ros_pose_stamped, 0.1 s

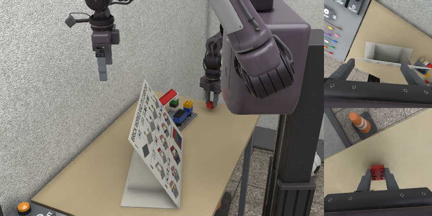R 100 -543 39, 0 0 -100, -73 69 0, 31. L 483 -12 445, 0 0 -100, 0 -100 0, 110. Base. Camera 305 1059 902, 1 -87 -48, -100 -1 -1
right_pose: {position: {x: 0.0996, y: -0.5432, z: 0.0389}, orientation: {x: -0.395, y: 0.919, z: -0.002, w: 0.000}}
right_gripper: {position: 0.0305}
left_pose: {position: {x: 0.4832, y: -0.0117, z: 0.4453}, orientation: {x: -1.000, y: 0.000, z: 0.001, w: 0.002}}
left_gripper: {position: 0.1100}
base: {forward: 0.0000, left: 0.0000, turn_left: 0.000}

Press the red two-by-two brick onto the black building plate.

right_pose: {position: {x: 0.1148, y: -0.5298, z: 0.0750}, orientation: {x: -0.407, y: 0.913, z: -0.001, w: 0.000}}
right_gripper: {position: 0.0002}
left_pose: {position: {x: 0.4827, y: -0.0111, z: 0.4456}, orientation: {x: -1.000, y: 0.000, z: 0.001, w: 0.001}}
base: {forward: 0.0001, left: 0.0001, turn_left: 0.000}
